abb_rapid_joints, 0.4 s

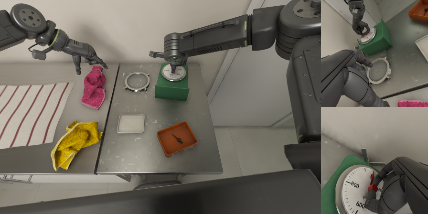R joints 104 24 -123 93 62 -67 105, 599 -124 101, 0 0 -100, 91 -42 0, 3, tips 15 28 91, 16 48 92, 6 38 53, -9 36 47, -19 35 43. L joints 103 50 -108 85 129 -59 -57, 553 200 177, 0 0 -100, -19 98 0, 61, tips 13 11 103, 13 -89 104, 5 -36 63, -8 -34 56, -18 -33 50. Torso joints 761. Base. Head -6 57. Camera 124 -7 547, 54 -6 -84, -11 -99 0
T_ROB_R: MoveAbsJ [104.1,24.1,-123.0,93.3,61.8,-67.2,105.4], vmax, fine, tool0;
T_ROB_R: g_MoveTo 2.8;
T_ROB_R: Set_thumb [14.5,27.7,91.0];
T_ROB_R: Set_index [15.6,48.4,91.8];
T_ROB_R: Set_middle [5.5,37.7,52.9];
T_ROB_R: Set_ring [-8.8,36.3,47.0];
T_ROB_R: Set_little [-18.5,34.9,43.1];
T_ROB_L: MoveAbsJ [102.5,50.3,-108.0,84.9,129.1,-58.9,-56.8], vmax, fine, tool0;
T_ROB_L: g_MoveTo 60.6;
T_ROB_L: Set_thumb [12.9,10.8,103.2];
T_ROB_L: Set_index [13.2,-88.6,103.7];
T_ROB_L: Set_middle [4.7,-36.1,63.1];
T_ROB_L: Set_ring [-8.4,-33.8,55.7];
T_ROB_L: Set_little [-18.1,-32.5,50.5];
Set_torso [761.0];
Set_base [0.0,0.0,0.0];
Set_head [-6.4,57.2];

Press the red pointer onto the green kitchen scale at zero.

T_ROB_R: MoveAbsJ [103.0,22.8,-122.7,91.7,62.5,-69.9,108.7], vmax, fine, tool0;
T_ROB_R: g_MoveTo 0.1;
T_ROB_R: Set_thumb [18.9,52.3,74.3];
T_ROB_R: Set_index [20.3,26.5,74.1];
T_ROB_R: Set_middle [5.5,38.0,53.5];
T_ROB_R: Set_ring [-8.8,36.5,46.6];
T_ROB_R: Set_little [-18.3,34.8,43.2];
T_ROB_L: MoveAbsJ [102.5,50.2,-108.0,84.8,129.1,-58.9,-56.8], vmax, fine, tool0;
T_ROB_L: g_MoveTo 60.1;
T_ROB_L: Set_thumb [13.3,10.1,103.5];
T_ROB_L: Set_index [13.3,-89.5,104.1];
T_ROB_L: Set_middle [4.8,-36.1,63.0];
T_ROB_L: Set_ring [-8.5,-34.1,55.5];
T_ROB_L: Set_little [-17.9,-32.5,50.4];
Set_base [-0.1,0.0,0.0];
